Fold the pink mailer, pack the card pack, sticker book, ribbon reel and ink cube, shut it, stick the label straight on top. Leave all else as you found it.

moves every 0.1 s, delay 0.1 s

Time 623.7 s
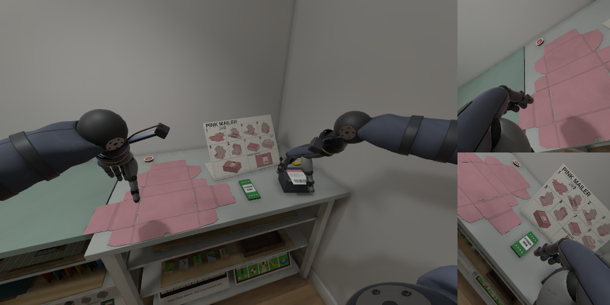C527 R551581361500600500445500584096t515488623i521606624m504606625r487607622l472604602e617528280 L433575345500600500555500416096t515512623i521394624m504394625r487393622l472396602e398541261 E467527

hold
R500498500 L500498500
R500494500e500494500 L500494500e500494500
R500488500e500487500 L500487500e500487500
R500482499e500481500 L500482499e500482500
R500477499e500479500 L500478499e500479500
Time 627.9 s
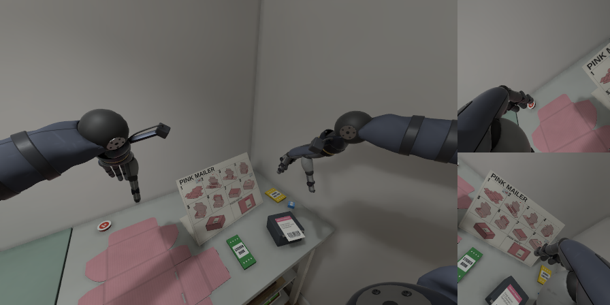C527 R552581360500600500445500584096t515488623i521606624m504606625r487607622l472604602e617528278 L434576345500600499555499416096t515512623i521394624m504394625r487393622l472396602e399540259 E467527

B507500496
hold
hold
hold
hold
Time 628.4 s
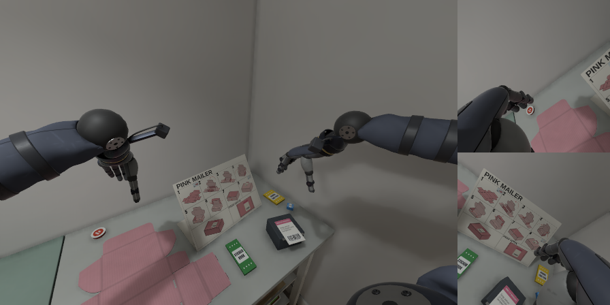C527 R551580361500600500445500584096t515488623i521606624m504606625r487607622l472604602e617528280 L433575345500600500555500416096t515512623i521394624m504394625r487393622l472396602e398541261 E467527

hold
E512510
E539532
E572561
E600584
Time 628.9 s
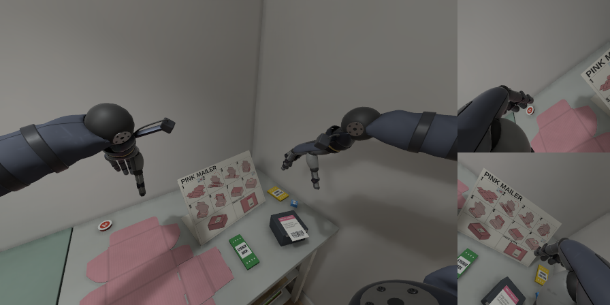C530 R558580358500600500449500586096t515488623i521606624m504606625r487607622l472604602e619527274 L440574349500600500550500414096t515512623i521394624m504394625r487393622l472396602e400540266 E470529

E612594
E604587
E577565
hold
hold
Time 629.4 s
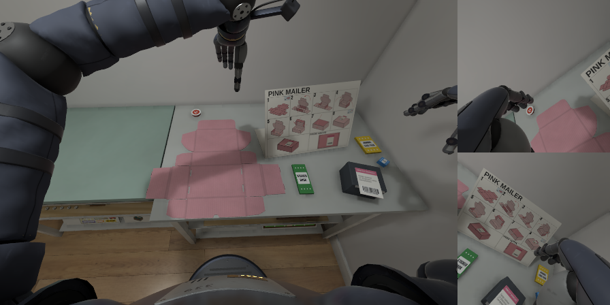C555 R617570315500600500500500600096t515488623i521606624m504606625r487607622l472604602e627517211 L509564366500600500500500400096t515512623i521394624m504394625r487393622l472396602e434530315 E500555

hold
hold
hold
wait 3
Li498500500m500512501r500507501l500501500
Li496500500m500543488r500533498l502518507
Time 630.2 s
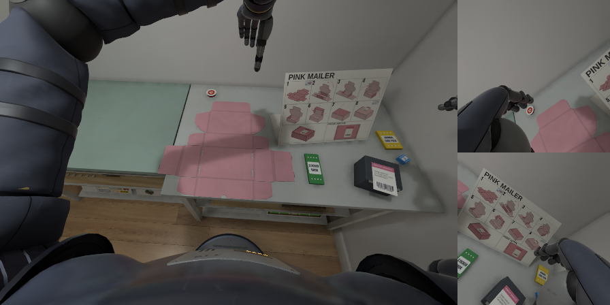C558 R622569308500600500506500600096t515488623i521606624m504606625r487607622l472604602e626516204 L518563366500600500494500400096t515512623i521394624m504394625r487393622l472396602e439529320 E504558

Li495500500m501558464r502561474l505549500
Lm502542455r502553453l507562474
Li498500500m502518467r504528453l505541454
Lm501504487r502506474l503514463
Lm500502493r500501492l500499483
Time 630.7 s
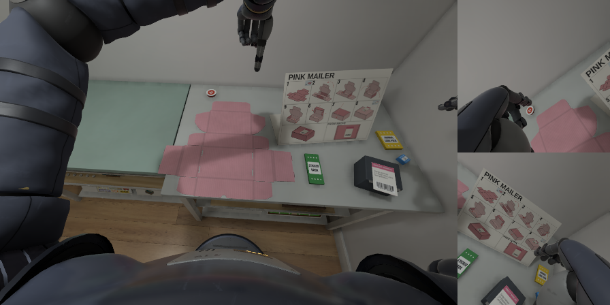C558 R622569308500600500506500600096t515488623i521606624m504606625r487607622l472604602e626516204 L518563366500600500494500400071t515512623i516396624m506455582r490459578l478462579e439529320 E504558

Lm500500495r500500495l501499493
Rm500499500
Ri498500500m500488501r500494501l500499500 Lr500500498l500500498
Ri496500500m500457488r500467498l502482507 Lr500499499
Ri495500500m502443464r502439474l505451500
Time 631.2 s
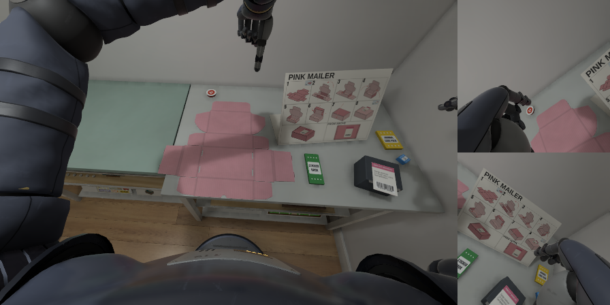C558 R622569308500600500506500600096t515488623i521606624m504603626r487605622l472604602e626516204 L518563366500600500494500400072t515512623i515394624m506456574r490460567l479461560e439529320 E504558

Rm502458455r502447453l507438474
Ri498500500m502482467r504472453l505458452
Rl503486463
Rm500498493r500499492l500502484
Rm500500496r500500498l500502496
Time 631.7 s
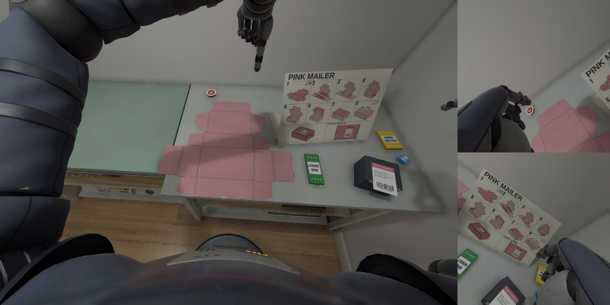C558 R622569308500600500506500600072t515488623i515605624m506544579r490540571l478538565e626516204 L518563366500600500494500400072t515512623i515394624m506456574r490459566l478461560e439529320 E504558

Rr500500498l500501497
Rr500501496l501500497 L502502498499500498500
L507507495497501495500
L512512492494501491500
L517515488491501487500e497514503
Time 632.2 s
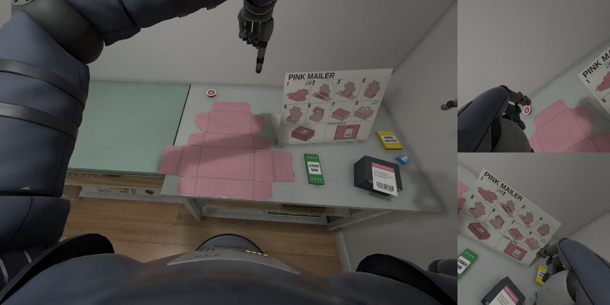C558 R622569308500600500506500600072t515488623i515606624m506544575r490540566l479539559e626516204 L521565365505600497493497400072t515512623i515394624m506456574r490459566l478461560e439532321 E504558

L522518483488501483500e495517503
L526519478485501480500e493523503
L529517473482500476500e492529503
L530513469478498473500e491533502
L530508467474496470500e490536500
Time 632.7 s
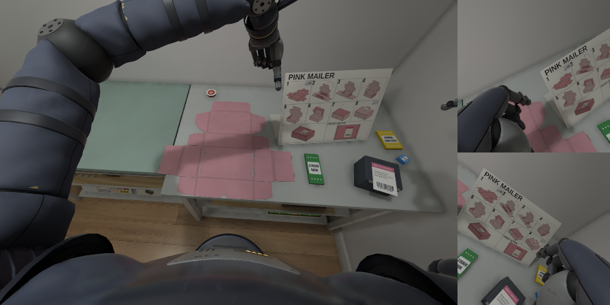C558 R622569308500600500506500600072t515488623i515606624m506544575r490540566l479539559e626516204 L534573354536590474487477404072t515512623i515394624m506456574r490459566l478461560e436541322 E504558

L529501466470494467500e487541498
L525492467466492466500e488542496
L519484472462491465500e486547492
L512476479458489464500e486548489
L502471489453487464500e486549485
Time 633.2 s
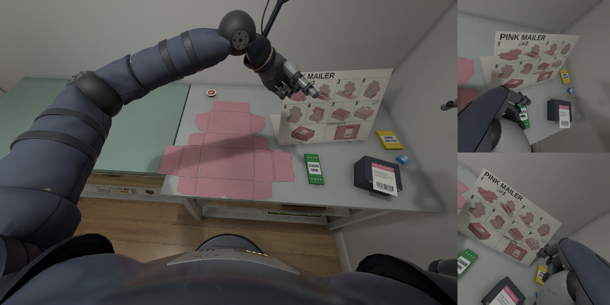C558 R622569308500600500506500600072t515488623i515606624m506544575r490540566l479539559e626516204 L550569335579527445472437427072t515512623i515394624m506456574r490459566l478461560e430563320 E504558

L491469500450486464500e484550480
L480472512447485464500e483550475
L468479524445485465500e483549471
L457489533443486465500e483548467
L448503539443485465500e483545462
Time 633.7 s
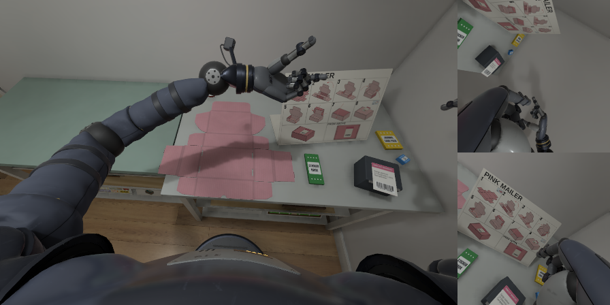C558 R622569308500600500506500600072t515488623i515606624m506544575r490540566l479539559e626516204 L544551339576435490435426486072t515512623i515394624m506456574r490459566l478461560e421588309 E504558

L441518542443485466500
L436534540443485466500
L433549534444484466500
L432560525447483467500e484528454
L434569515449482469500e484522455
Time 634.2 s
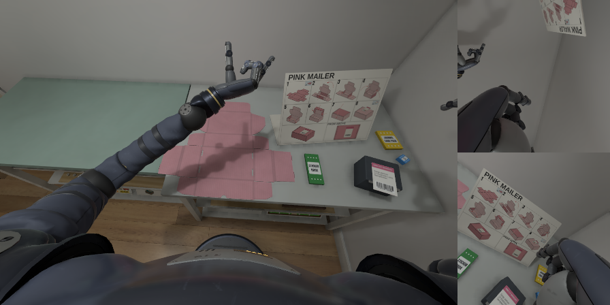C558 R622569308500600500506500600072t515488623i515606624m506544575r490540566l479539559e626516204 L509564364520445581402486514072t515512623i515394624m506456574r490459566l478461560e412609287 E504558

L437575503452481471500e486518454
L442577491455481473500e487514454
L447575480458480475500e487510457
L453571471460479477500e488507460
L458565464464480480500e489504463
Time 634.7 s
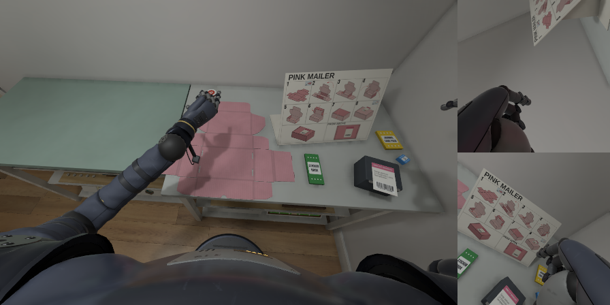C558 R622569308500600500506500600072t515488623i515606624m506544575r490540566l479539559e626516204 L472611362478538590414535464072t515512623i515394624m506456574r490459566l478461560e401618259 E504558

L464558460468481484500e490501466
L469550458471482487500e491499470
L474542458474483489500e492497474
L478534460477484491500e493497478
L482526464481487493500e495497481
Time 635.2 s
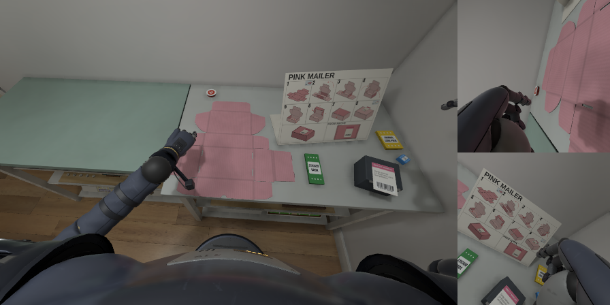C558 R622568308500600500506500600072t515488623i515606624m506544575r490540566l479539559e626516204 L456639341471582550439525425072t515512623i515394624m506456574r490459566l478461560e396617245 E504558

L486521470484490495500e496497485
L490515476488492497500e497497490
L493510483492494498500e498498493
L496505491495496499500e499499497
hold
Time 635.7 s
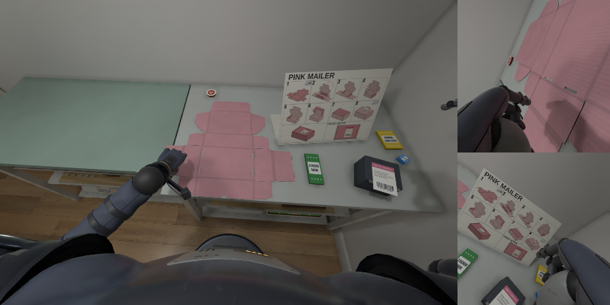C558 R622568308500600500506500600072t515488623i515606624m506544575r490540566l479539559e626516204 L449650325473594522456508411072t515512623i515394624m506456574r490459566l478461560e394615237 E504558

L500500499
hold
L500500500
R497502500t500504501i500496501 Lt500496501i500504501
R483515501501498498500t500512502i500489502 Lt500488502i500511502
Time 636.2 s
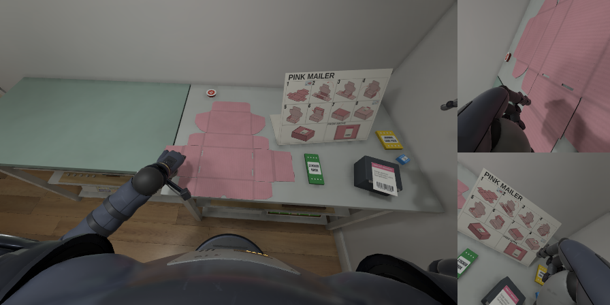C558 R622569308500600500506500600072t515488623i515605624m506544575r490540566l479539559e626516204 L448650324473594520457506410071t515512623i515395624m506456574r490459566l478461560e394615237 E504558

R468529502501496496500t500511501i500487501 Lt500489501i500513501
R460536503499494497500t500511499i500487495 Lt500489499i500513495
R459536504497492499500t500509494i500489490 Lt500491494i500511490
R460536505495491502500t500511487i501489483 Lt500489487i501511483
R461537505493491503500t501513489i500495497 Lt501487489i500505497
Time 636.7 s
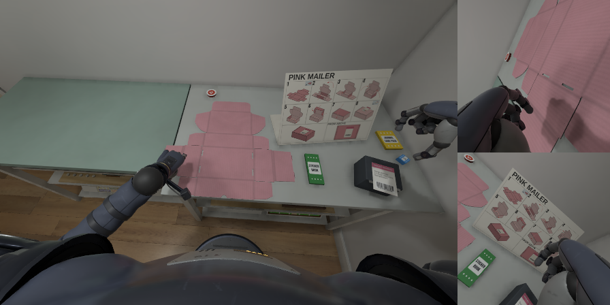C558 R604585309504600498496502600042t515506621i516583618m506544575r490540566l479539559e628516211 L448650324473594520457507410042t515494621i516417618m506456574r490459566l478461560e394615237 E504558

R462537504492491502500t500512497i500491498m500500497r500500498l500500499 Lt500488497i500509498m500500498r500500498l501500498
R461536504492492501500t500502494i500499495m500500499r500499500l500499500 Lt500498495i500501496m500500501r500501500l501500500
R465531504494493500500t499503496i500497497r500500499l500499500 Lt499497496i500503497m500500499r500500499l500500499
R471527503495495499500t500510495i501492499m500500498r500501498l500500498 Lt500490494i501508498m500500497r500500498l500499498
R472526502495496497500t500498501i500501500m500500501r500500501l500500501e494583533 Lt500502500i500499499m500500501r500500501l500500501
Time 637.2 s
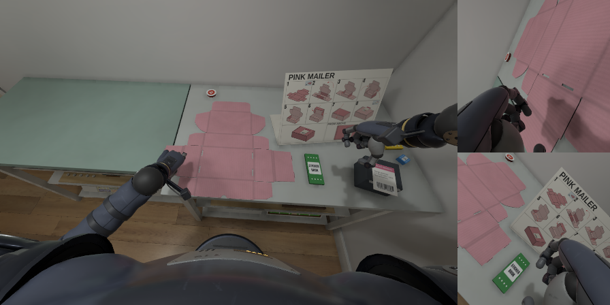C558 R584604311503599485481515597026t515518610i516576610m506544573r490540565l479539559e638544230 L448650324473594520457506410026t515482610i516424611m506456573r490460565l479461559e394615237 E504558

R466530503495496495500t501502500i501496496m500500499r500500499l500501499e484576540 Lt501498501i501504497m500500499r500500499l501500500
R460534504495496492500t501493498i500506497m500500502r500500502l500500502 Lt501507498i500494497m500500502r500500502l500500502
R457536504497497488500t500496497i499505498r500500501 Lt500504497i500495498l500500501
R457535504500499485500
R460533502504500484500i500502500 Lm500500501
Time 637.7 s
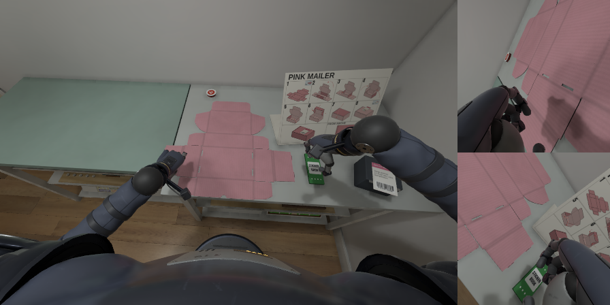C558 R565621312518596478479526594029t516517607i516577607m506543574r490540566l478539560e628584252 L448650324473594520457506410028t516483607i516423607m506456574r490460566l479461560e394615237 E504558

R464531500508500485500t500499500 Lt500501500
R468528500512499488500
R472527500515497492500
R478524501516494498500
R485523502515493504500
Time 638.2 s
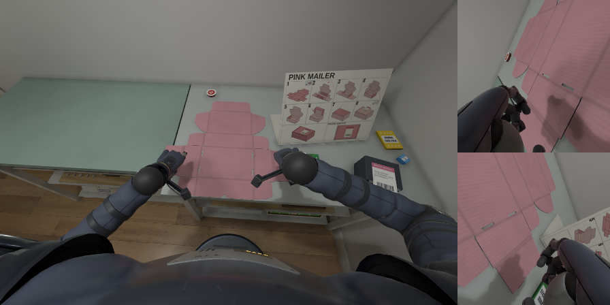C558 R547638314538592500479509597030t516516607i516578607m506544574r490540566l478539560e609605263 L448650324473594520457506410030t516484607i516422607m506456574r490460566l479461560e394615237 E504558

R493530506512493506500
R497533509509493506500
R500522506505496504500
hold
R501501501500500501500
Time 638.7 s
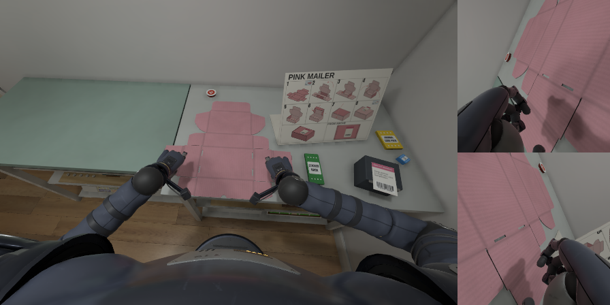C558 R544650317530594515471494595030t516516607i516578607m506544574r490540566l478539560e611606256 L448650324473594520457506410030t516484607i516422607m506456574r490460566l479461560e394615237 E504558

hold
hold
hold
R500502499 L500503499
R499518497 L499519496
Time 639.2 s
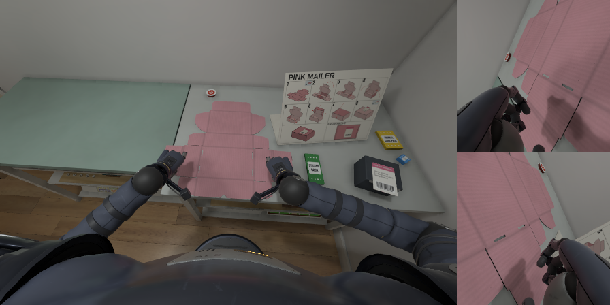C558 R544650318530594515471494596030t516516607i516578607m506544574r490540566l478539560e612605255 L448650324473594520457507410030t516484607i516422607m506456574r490460566l479461560e394615237 E504558

R499535496500499500500 L499535494
R500536496 L499535495
R500527498 L499526498
R499514500 L500514499
R500506500
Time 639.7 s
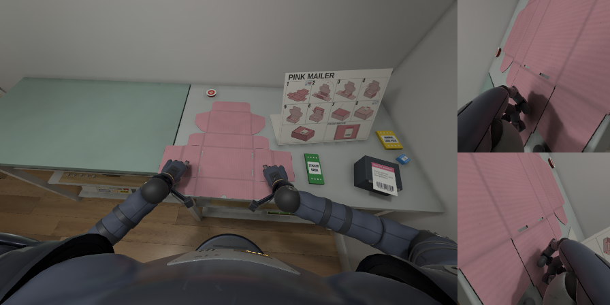C558 R543664317530594516470493595030t515516607i516578607m506544574r490540566l478539560e610609252 L448664323473594520457507410030t515484607i516422607m506456574r490460566l479461560e396616232 E504558

L500504500
Li500500501
R500505500
R498505500t503498501 L502503501t502502501
R495504501t503498500i500500501 L505503501t503502501
R493504501t504498500 L507503501i499499501
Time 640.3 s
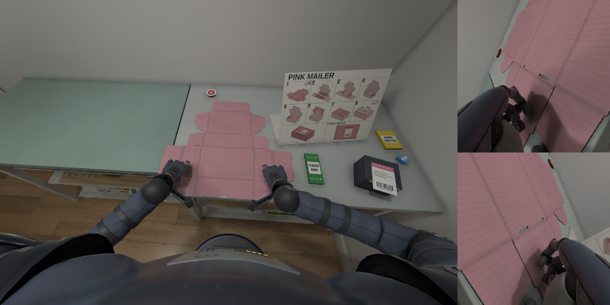C558 R543664317530594516470493595030t513516607i516578607m506544574r490540566l478539560e609609252 L449664323473594520457507410030t514484607i516422607m506456574r490460566l479461560e396617232 E504558

R492504502t505498500i500501501 L506503501
R491504502 L501503501t504501500
R490504503t506499500 L495503502
R485504504 L489503505t505501500
R482504505t509500500 L486503506
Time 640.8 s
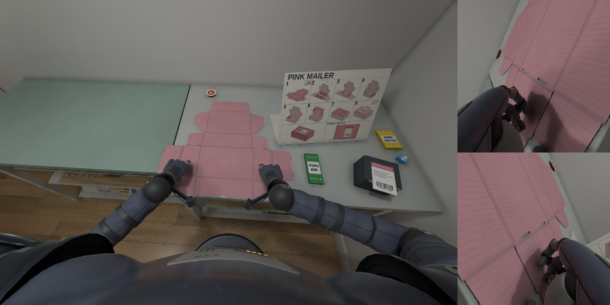C558 R539664318530594516470494595031t512515607i516578607m506544574r490540566l478539560e606611254 L448664324473594520457507410031t515485607i516421608m506456574r490460566l479461560e397617233 E504558

R483504505 L487503505t505500500
R487504503t510500499i500501501 L490503503
R495503501t511501499 L492503502i500500499
R501503500 L493502501
R502503500t510500499 L495502500
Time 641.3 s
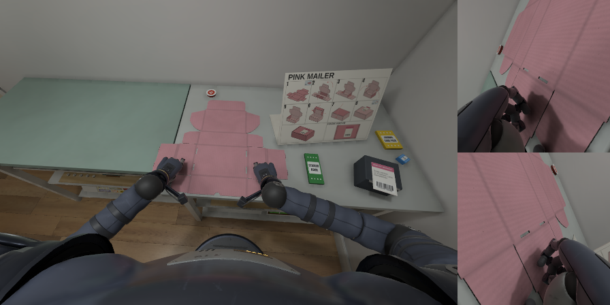C558 R535664320530594516470494595031t515516607i516579608m506544574r490540566l478539560e602614256 L443664325473594520457507410030t517484607i516421608m506456574r490460566l479461560e393614234 E504558

Lt502501500
Lt501501500
Lt500502500
R498501500500500500500t505499499
R494489499499497501500t504499500 Lt499502500
R488477499499492502500t503498500e506492509
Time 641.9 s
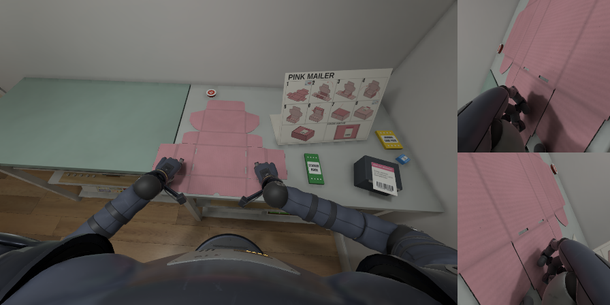C558 R535664319530594515469494595030t519516607i516579608m506544574r490540566l478539560e602613255 L442664325473594520457506410030t518484607i516421607m506456574r490460566l479461560e392614233 E504558

R480479500498488504500t502499500i500499500e503492513
R473489500497486505500t501500499i500499499e498496513 Lt502501500
R468494499497484505500t502500499e495498513
R465495499497484506500t505501499e493498514 Lt506500500
R463497499496484506500 Lt510499499
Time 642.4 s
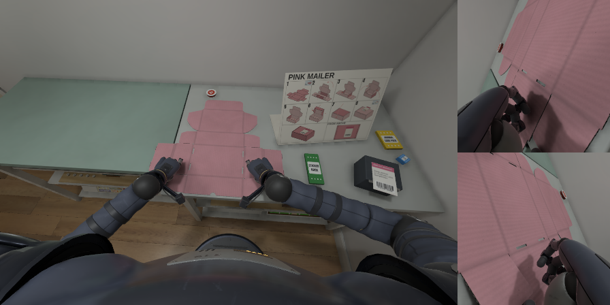C558 R526656319521596517449496586032t512514608i516578607m506544574r490540566l478539560e604610261 L441664325472594520457506410032t509486608i516421607m506456574r490460566l479461560e391613233 E504558

R461500499496485506500t512503498 Lt512498499i500500501
R454510499497489506500t516505497 Lt514498501i500501501
R450520499499493506500t519508496 Lt513495500i500504500m500500499r500500499l500500499
R459523498499496505500t522511496 Lt518489498i501506499m500500497r500500497l500500497
R471520496t529514494 Lt522483497i501506499l501500497
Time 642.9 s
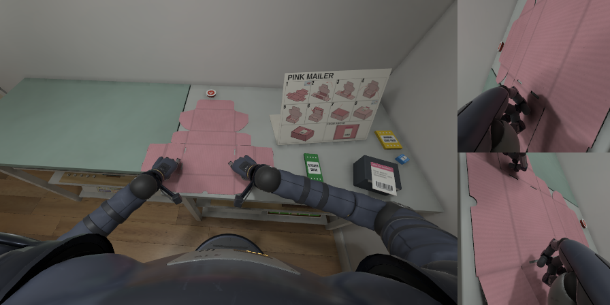C558 R511659321514598516431498572040t496506610i516578607m506544574r490540566l478539560e597611269 L437664326470593521456506410039t493494611i516423607m506456574r490460566l479461559e389612234 E504558

R477514496t528518491 L524501496m500500497r500500497
R478511495t529516496i500499500 L529501495t524482495i500502500m500500497r500500497l501499498
R479512495t523516500i501495500m500500498r500500498l501500498 L533501495499497495500t525483495i500499501m500500497r500500497l500500498
R500501502499500500500t521521499i501491498m500500497r500500497 L499501503500500500500m500500497r500500497l500500498
R503501503t523525498i501491498m500500497r500500497l501500497 Lm500500497r500500497l500500498
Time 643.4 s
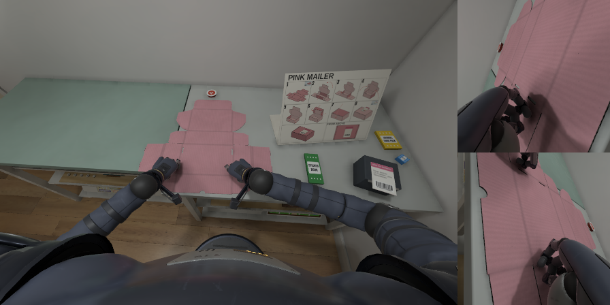C558 R509665321515598516430499571043t492502612i516576606m506544574r490540566l479539560e595613269 L438665327470593521455506411038t489496612i517429605m506456569r490460561l479460555e390612235 E504558

Rm500500497r500500497 Lm500500497l500499498
Rt515521493i500498500m500500497r500500497l501500497 Lm500500497r500499498l500499498
Rt512514493m500500497r500500497 L506502500499497499500t513492497m500500497l500499498
Rt505490498i498511503m500500505r500501504l500500502 Lt506497499i499498501m500499498r499499499
Rt502485501r500501504 Lt504500500i499497501m500499500r499498500l500499500
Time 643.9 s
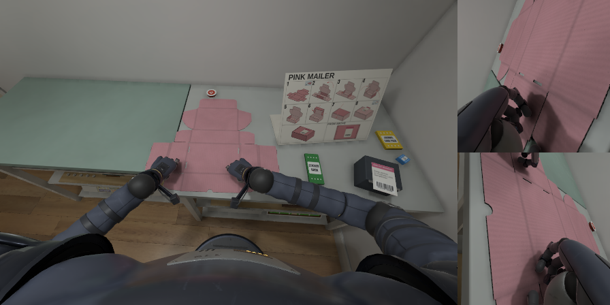C558 R509664321515598515429500571013t515527606i518567605m506544569r490540561l479539555e595612269 L437664327470593522454506411025t511482607i517427606m506456564r491459558l479459552e389611234 E504558

Rt502484501i499509502 Lm500500502l500500501
Rt501490500i499505501r500500502l500500502 Lt503501500i499497501m500500503r500500502l500501502
Ri500501500 Lt503502500i500497501m500501504r500501503l501501503
Lm500500504r500501503l501501503
R502495499 L498498500500497499500m500500504r500501503l501501503
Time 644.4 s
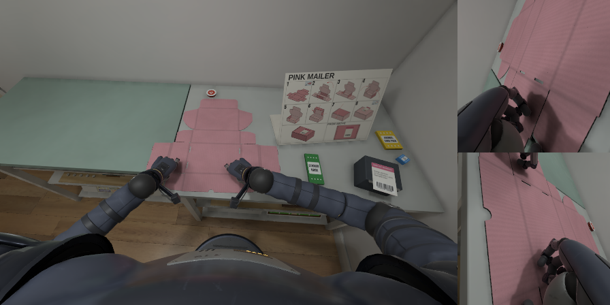C558 R509664321514598515430499571034t516513608i516579608m506544574r490540566l479539559e595612269 L437664327470593521455506411026t514482606i517425606m506456567r490459559l478460554e389611234 E504558

R502483499t501497498 L493494501499494497500m500500503r500501503
R507480501502504500500t500501498 L493493502499494498500l500500502
R517490502503511498500t499504499 L496496501t500502501i499498501m500500504r500500502l500500502
R524498502504515497500 Lr500500502
R526499503505516497500t499502499 Lt500501500r500500502l500500502
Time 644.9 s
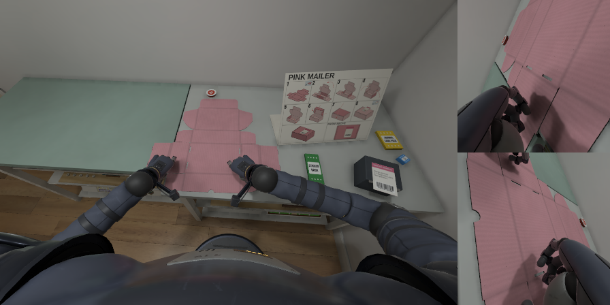C558 R513658321517597516436498576033t516513608i516579607m506544574r490540566l479539559e597612267 L435663327471594518461506408029t516484607i516423607m506456572r490460564l479461558e389611233 E504558

R526500503504516497500
R525500504504516497500 Lr500500501
R523506503504514497500e502502492
R520517502503512497500
R513517502502508498500
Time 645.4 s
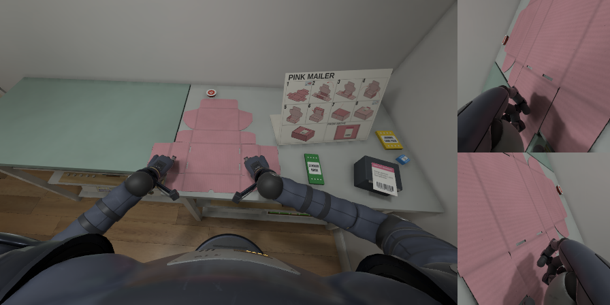C558 R527658323526595517460494592031t516516607i516579607m506544574r490540566l479539559e599613261 L435662327471594518461506408030t516484607i516421608m506456574r490460566l479461559e389611233 E504558

R505508501
R501501500501501500500
hold
hold
R500500500500500503500 L500503499500500499500
